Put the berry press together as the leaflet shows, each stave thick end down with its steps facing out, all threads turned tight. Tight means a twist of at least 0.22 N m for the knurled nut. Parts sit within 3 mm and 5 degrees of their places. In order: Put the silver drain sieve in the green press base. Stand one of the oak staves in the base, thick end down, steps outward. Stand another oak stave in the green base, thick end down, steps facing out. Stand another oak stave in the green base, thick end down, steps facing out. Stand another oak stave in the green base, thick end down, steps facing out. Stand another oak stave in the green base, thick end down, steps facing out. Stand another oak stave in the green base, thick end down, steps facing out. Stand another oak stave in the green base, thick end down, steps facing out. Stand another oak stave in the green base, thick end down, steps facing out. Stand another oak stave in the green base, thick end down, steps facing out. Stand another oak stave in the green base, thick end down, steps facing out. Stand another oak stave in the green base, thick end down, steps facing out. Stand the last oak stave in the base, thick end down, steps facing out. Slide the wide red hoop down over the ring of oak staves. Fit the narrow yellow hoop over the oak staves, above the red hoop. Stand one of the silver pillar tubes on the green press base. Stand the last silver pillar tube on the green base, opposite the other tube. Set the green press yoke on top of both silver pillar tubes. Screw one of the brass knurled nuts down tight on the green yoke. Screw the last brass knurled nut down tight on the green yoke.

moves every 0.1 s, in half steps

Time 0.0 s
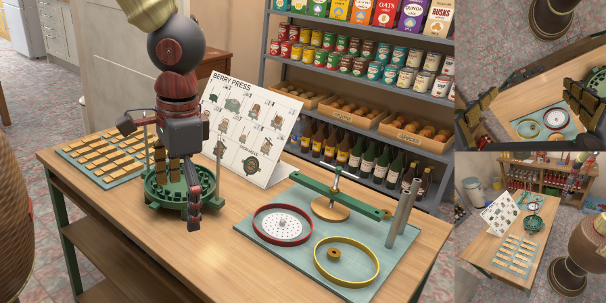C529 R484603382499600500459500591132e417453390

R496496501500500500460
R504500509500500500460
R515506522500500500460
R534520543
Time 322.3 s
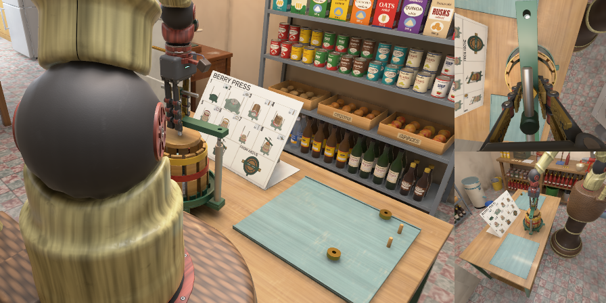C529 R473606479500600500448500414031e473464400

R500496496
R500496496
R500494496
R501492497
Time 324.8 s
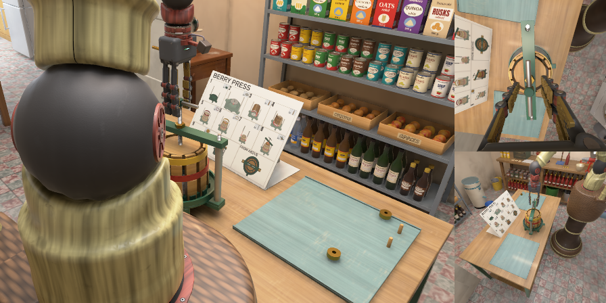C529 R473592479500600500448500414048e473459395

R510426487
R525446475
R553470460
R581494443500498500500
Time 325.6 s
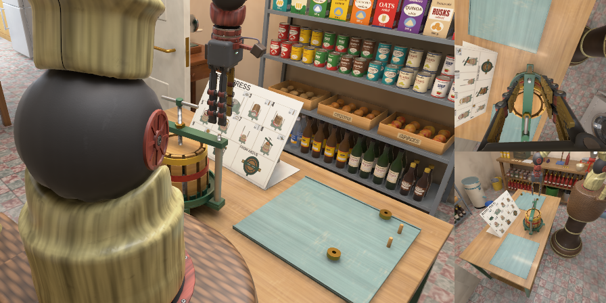C529 R505593459499600500461500408048e486452383

R605570444499468498500
R605574444499466498500
R604576446501466497500
R602578447501464497500
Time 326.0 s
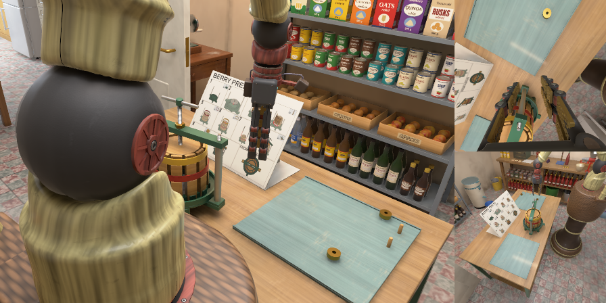C529 R528610448499600500485500401048e499458386

R599580446500464496500
R598582444500464496500
R597582445501466497500
R597582445499468498500
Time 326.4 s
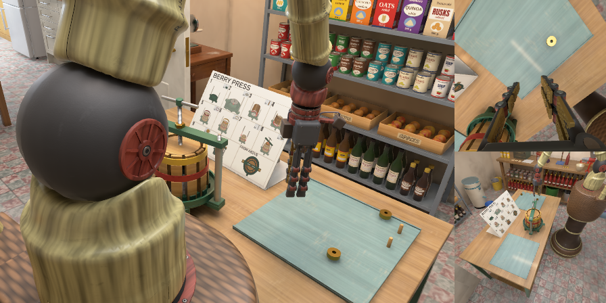C529 R549629437499600500512500401048e515469388

R596584443499468498500
R595584446501472497500
R586582447500480496500
R575574451500486496500
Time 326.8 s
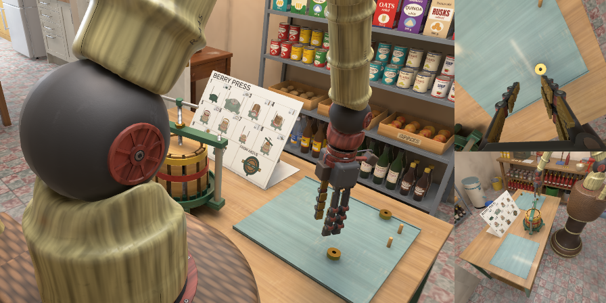C529 R569647425499600500529500404048e532484388

R553554464
R532534477
R513516490
hold
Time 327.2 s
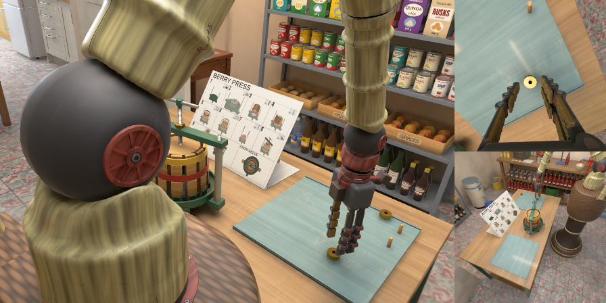C529 R575654421500600500531500405048e539491386

hold
hold
hold
R499496498
R497496499
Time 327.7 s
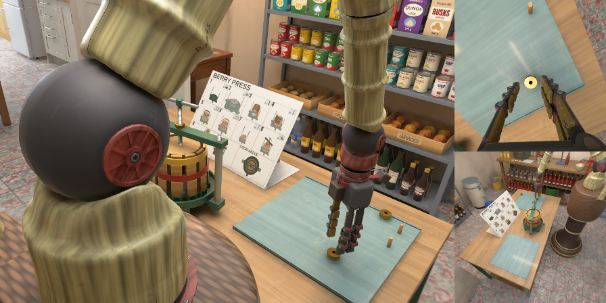C529 R575654421500600500531500405048e539491387

hold
hold
hold
R499510496
R498524494500502500500
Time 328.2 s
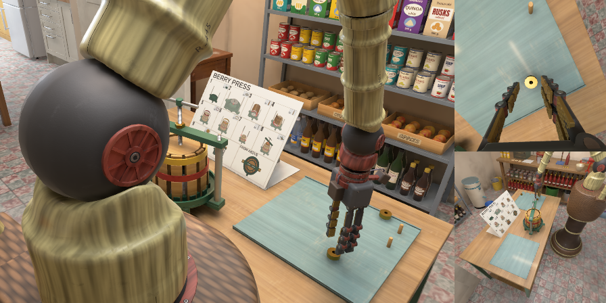C529 R575655421500600500531500405048e539492387

R496536495
R497536497500502500500
R497528497
R499516496502502499474
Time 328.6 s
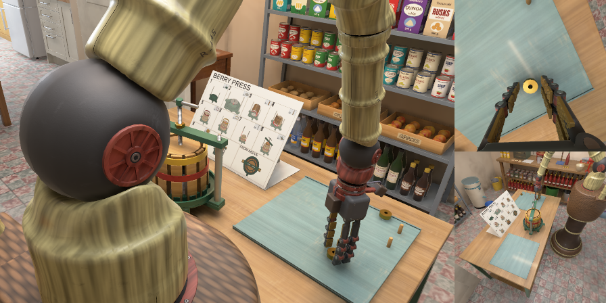C529 R574663421500600500530500405048e541498389

hold
R497498497500500500500
hold
hold
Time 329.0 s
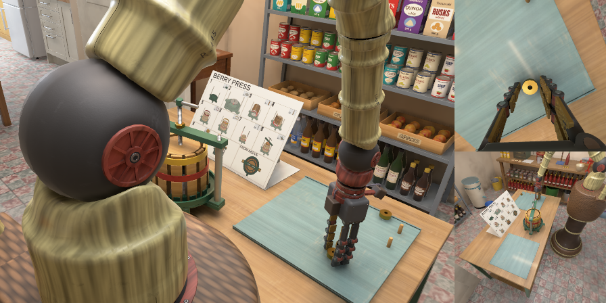C529 R574664421500600500529500404040e541499389

hold
R499498498
hold
R499496498
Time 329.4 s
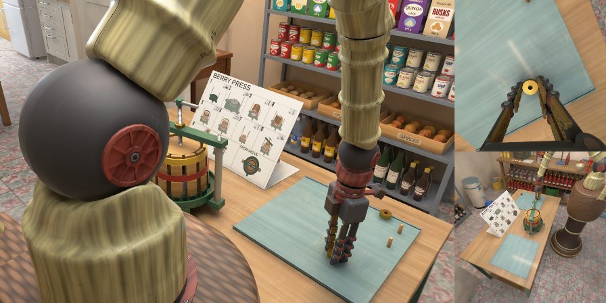C529 R574664421500600500529500404032e541499389

R499484498
R497468499
R488444503
R478424509
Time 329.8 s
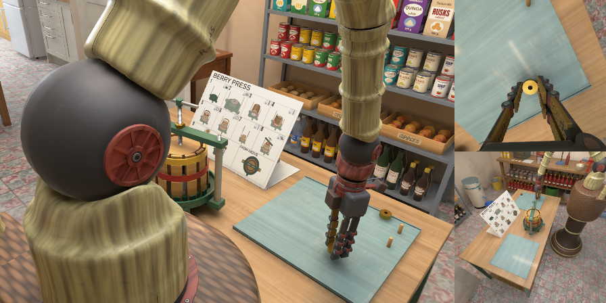C529 R573658421500600500529500404032e539494388

R460406518500496500500
R442396527500492500500
R430394534498488501500
R422398537499482503500
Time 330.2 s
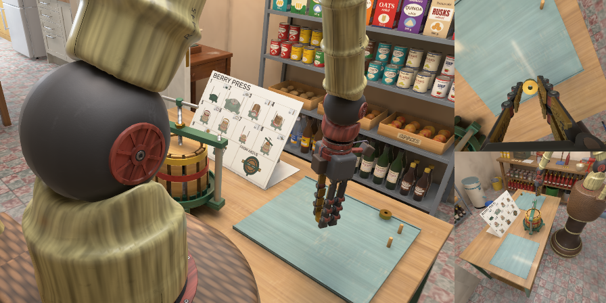C529 R562637427501600500534500406032e526476385

R417402541499478503500
R415406542499476503500
R414410543499474503500
R409414542501472502500
